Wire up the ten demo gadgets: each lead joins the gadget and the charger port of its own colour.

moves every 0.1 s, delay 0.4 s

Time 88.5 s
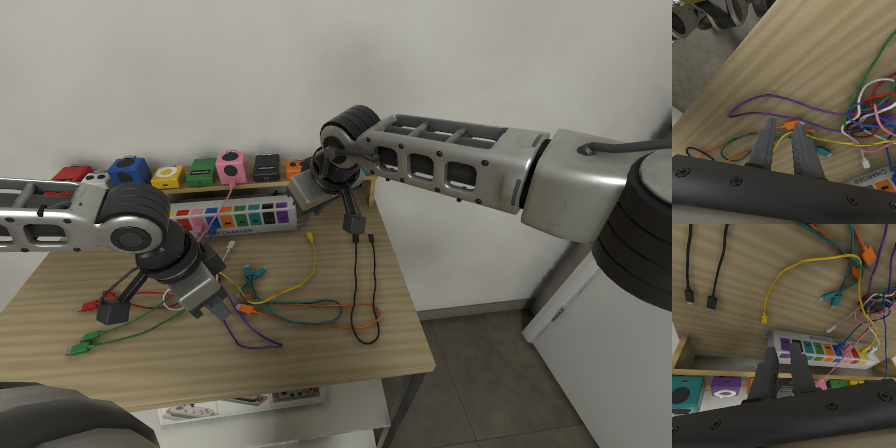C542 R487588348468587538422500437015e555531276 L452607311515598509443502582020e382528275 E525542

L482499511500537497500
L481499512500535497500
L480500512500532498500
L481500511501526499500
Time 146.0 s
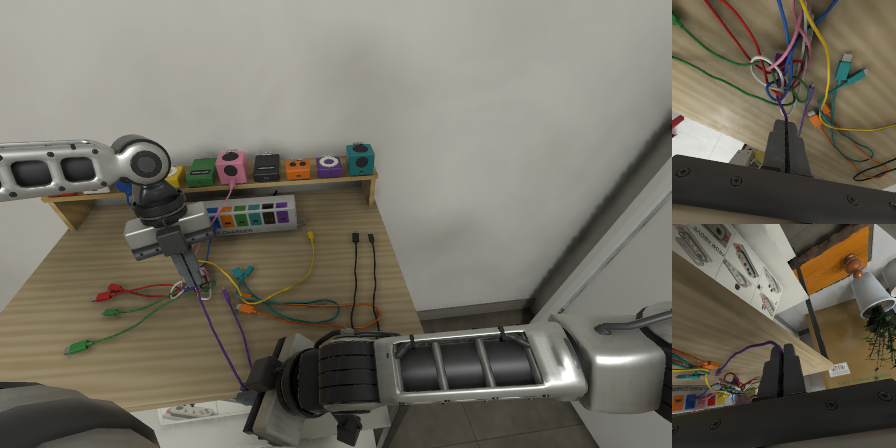C542 R468616281434574517474500403002e575560267 L440607320510598480589500546002e385533283 E525542

hold
hold
L500500500
hold
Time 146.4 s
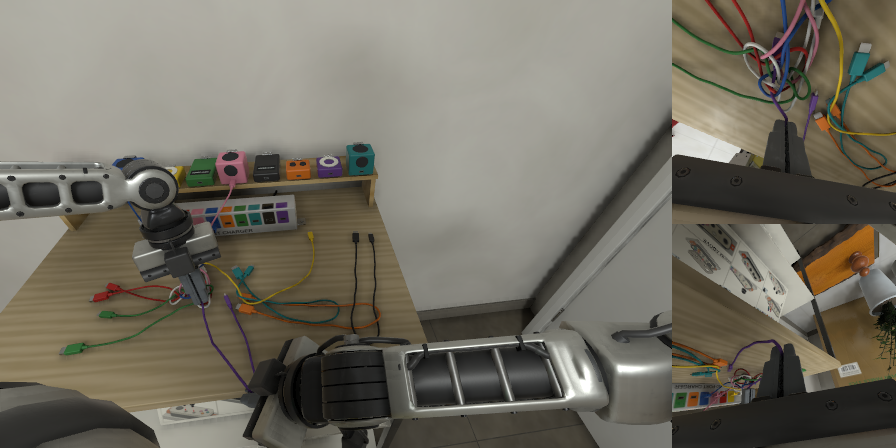C542 R470615280436574519471500404002e576561266 L441613317510598481589500546002e385533283 E525542

L500500500500500500518
hold
hold
hold
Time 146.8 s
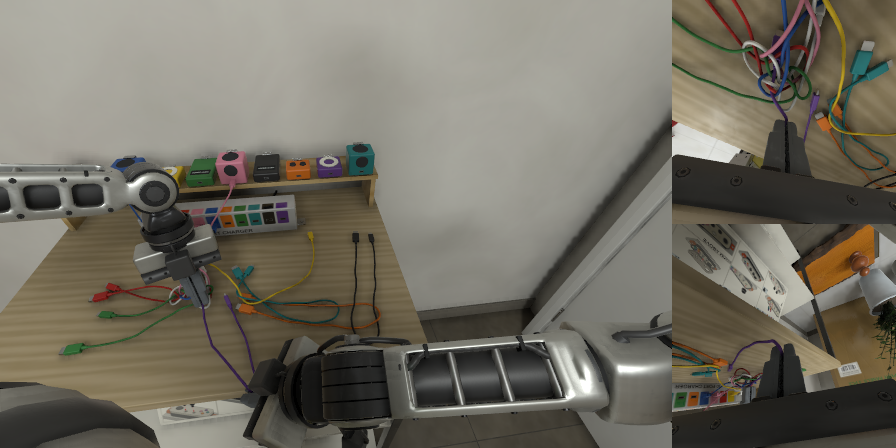C542 R470615280436574519471500404002e576561266 L441613317510598481589500546002e385533283 E525542

L500499500
L499493502501500500500
L498486504501500501500
L495481510502500501500
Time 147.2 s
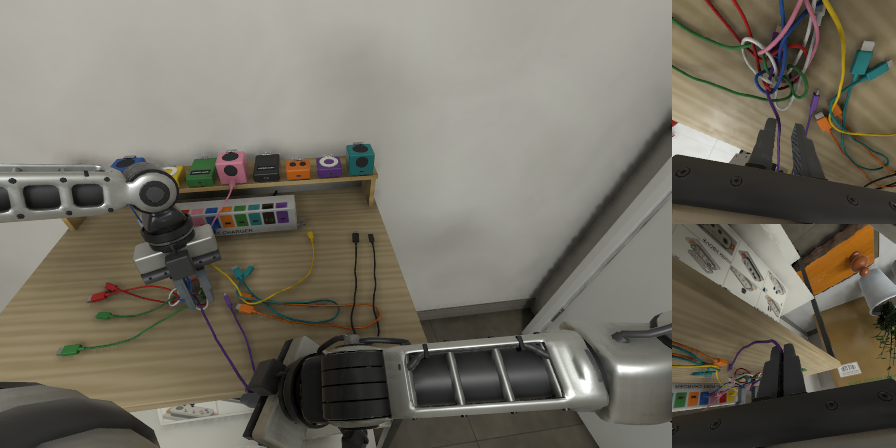C542 R470615280436574519471500404002e576561266 L441613317510598481589500546020e385533283 E525542

L491479516503500501500
L488481521503500501500
L486485523502500502500
L486489523
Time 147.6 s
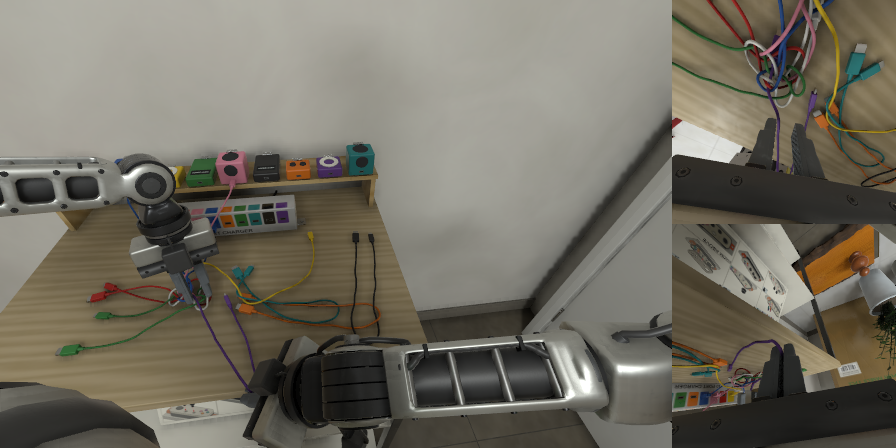C542 R469615280436574519471500404002e576561266 L440608319509598482589500546020e385532282 E525542

L488492520501500501500
L491495515
L494498509501500500500
L497499505
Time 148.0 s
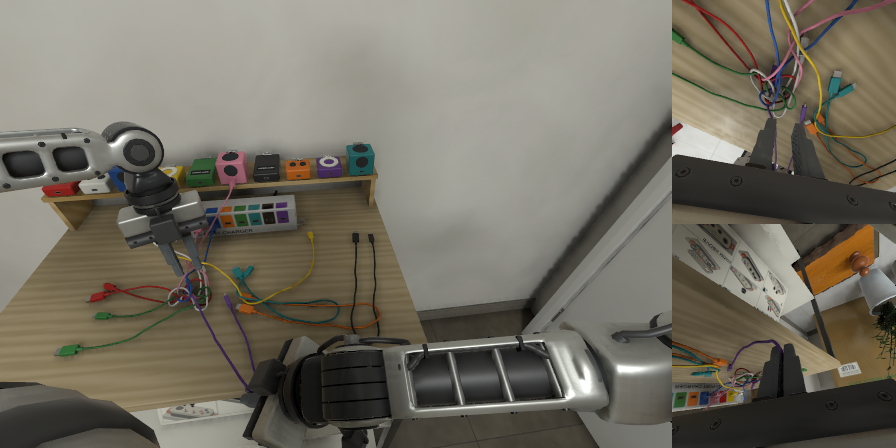C542 R469615280436574519471500404002e576561266 L434601328507599485589501546020e385532282 E525542

hold
hold
hold
R501500499
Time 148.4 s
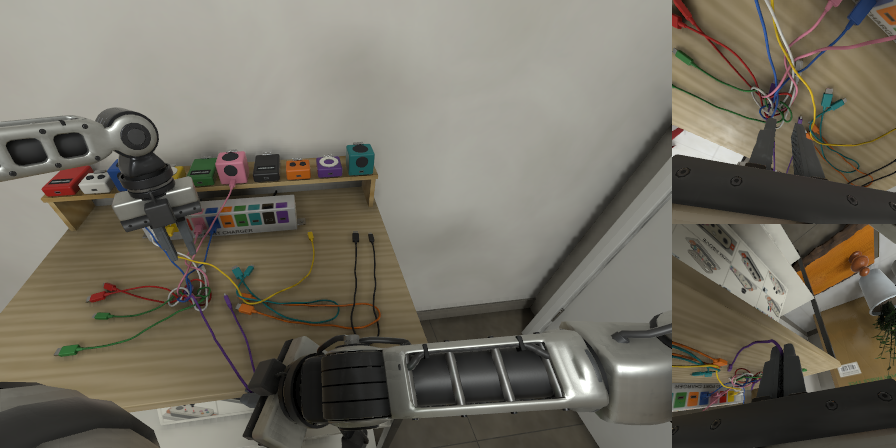C542 R469615280436574519471500404002e576561266 L432599333507599487589500546020e385532283 E525542

R503499497500501500500
R504498496
R503498496
R503498497500501500500
R504498496
R504497496500501500500
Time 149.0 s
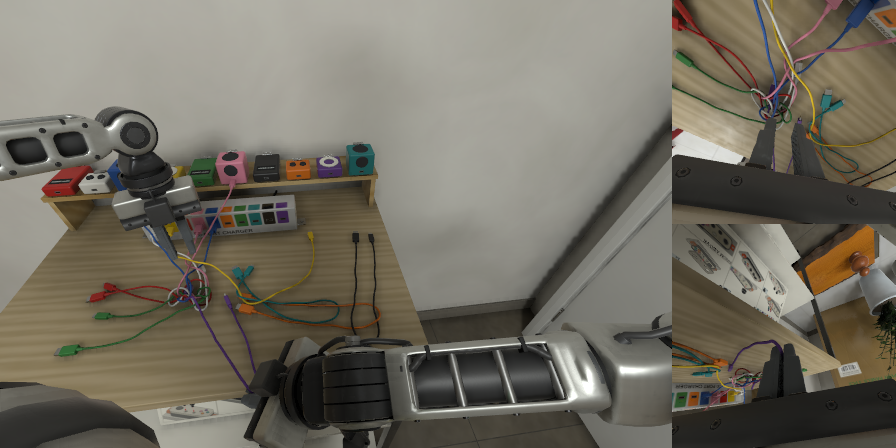C542 R470614279436574520470500405002e577561266 L432599333507599487589500546020e385532283 E525542

R504498496
R504498496500501500500
R504498496
R504498496500501500500
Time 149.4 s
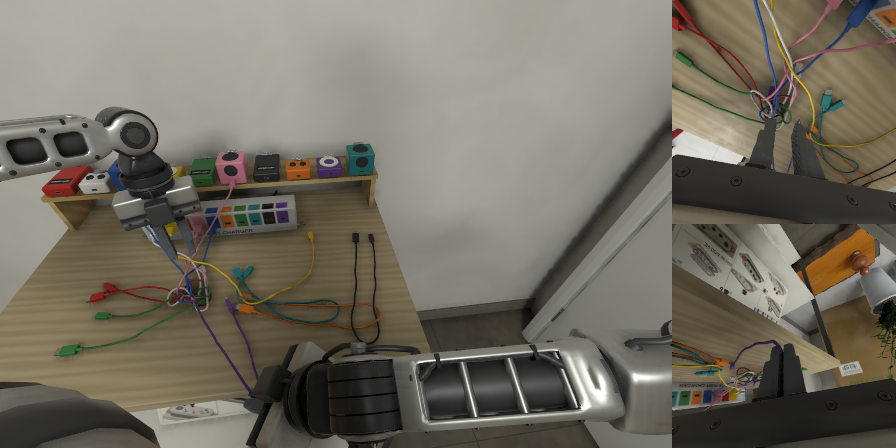C542 R472614278436574520469500405002e578561265 L432599333507599487589500546020e385532283 E525542

R503498496
R503498496500501500500
R504497496500501500500
R504497496500501500500
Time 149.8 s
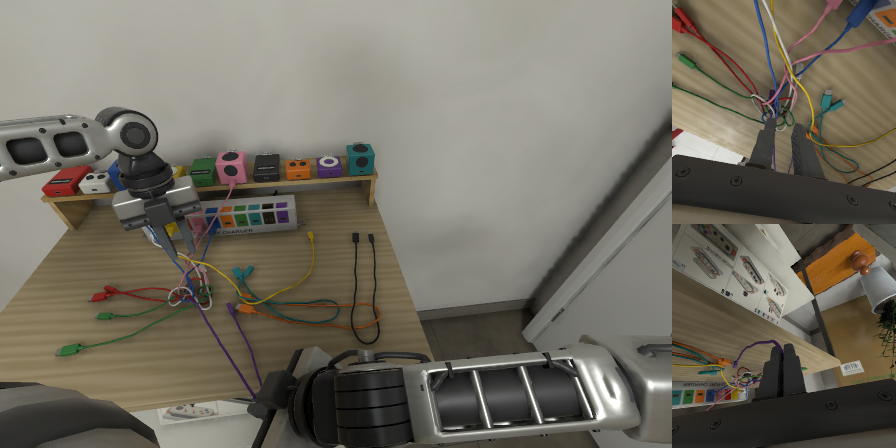C542 R473613276436574521468500405002e580562264 L432599333507599487589500546020e385532283 E525542

R504498496
R504498495500501500500
R504498495
R504498496500501500500
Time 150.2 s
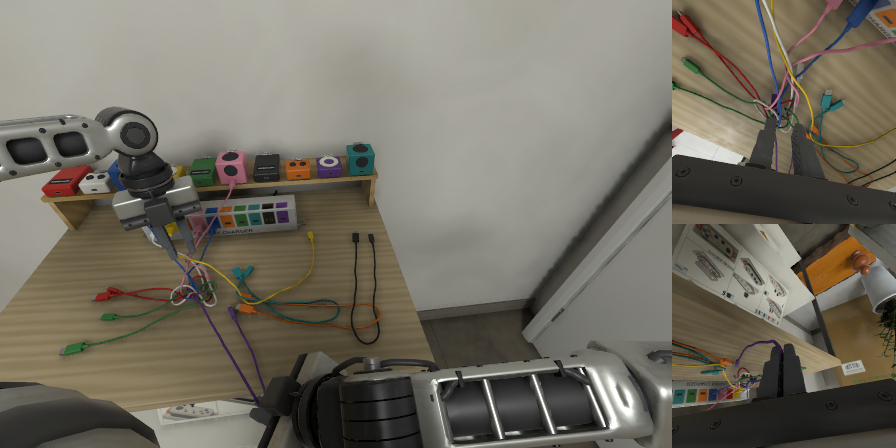C542 R475612275437574522466500406002e582562263 L432599333507599487589500546020e385532283 E525542

R504497496
R504497495
R504498496
R503499496
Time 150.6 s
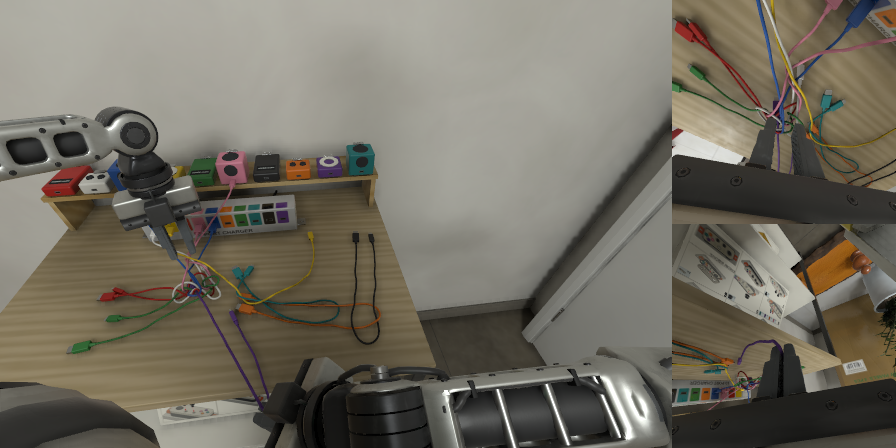C542 R477611273437574523465500406002e583563262 L432599333507599487589500546020e385532283 E525542

R502499497
hold
R501500498500500500500
hold
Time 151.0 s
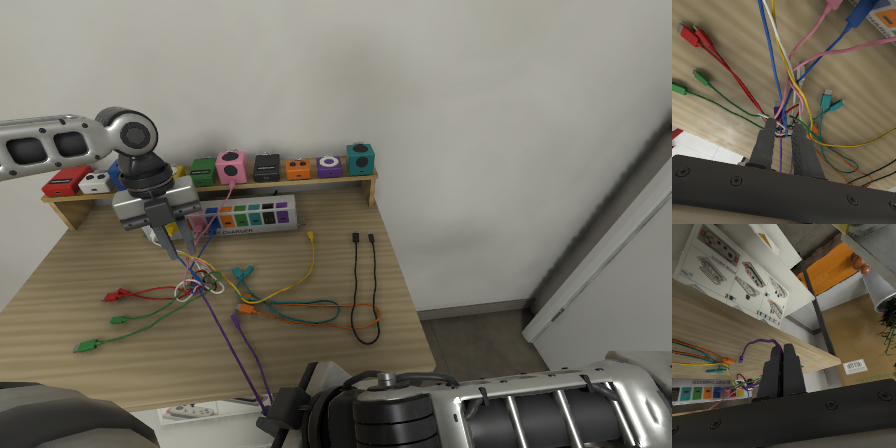C542 R478610272437574524464500407002e584563261 L432599333507599487589500546020e385532283 E525542

hold
hold
L503503493
L505506485
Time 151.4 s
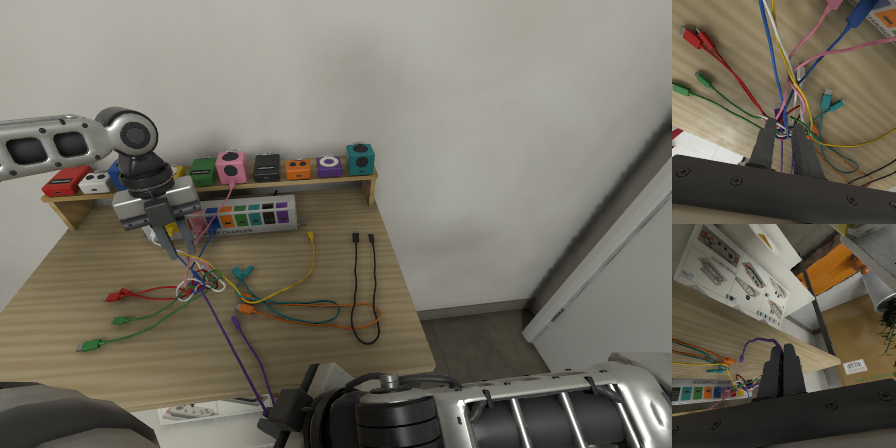C542 R478610271438574524464500407002e584563261 L432599333507599487589500546020e385532283 E525542

L507508478501500501500
L508509474
L506508479
L504505488
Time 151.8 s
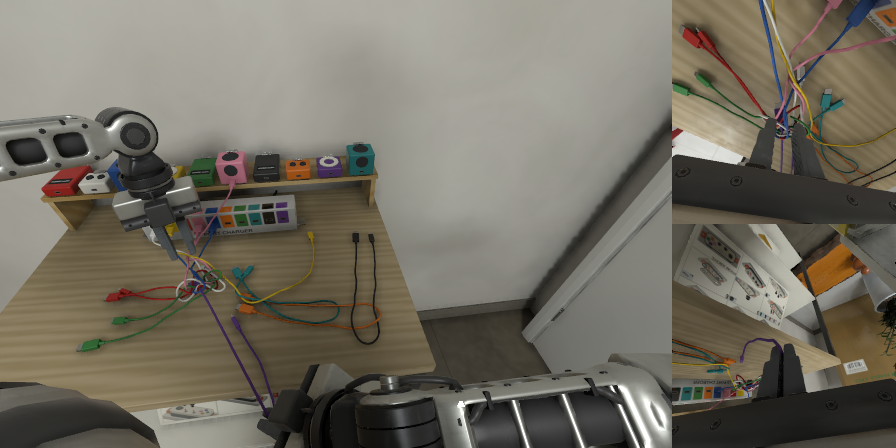C542 R478610271438574524464500407002e584563261 L433600331507599487589500546020e385532282 E525542

L502502495
hold
hold
hold
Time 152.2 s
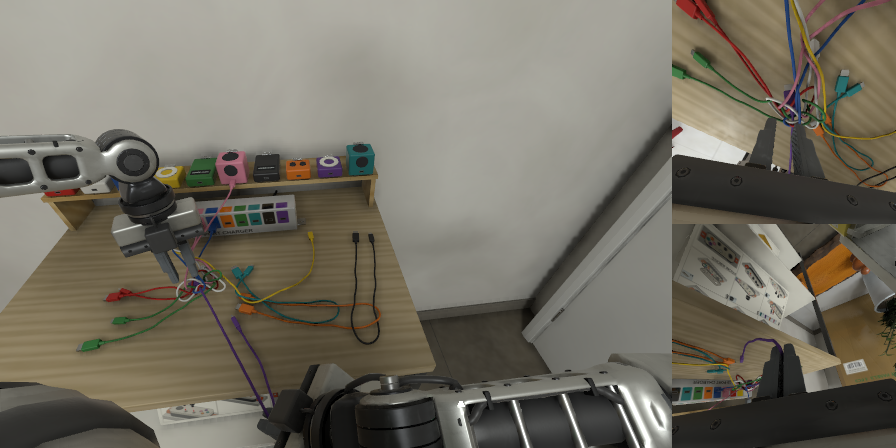C542 R478610271438574524464500407002e584563261 L435604322506599488589500546020e383529279 E525542

R502499498
R503499497
R504499496500500501500
R505499495
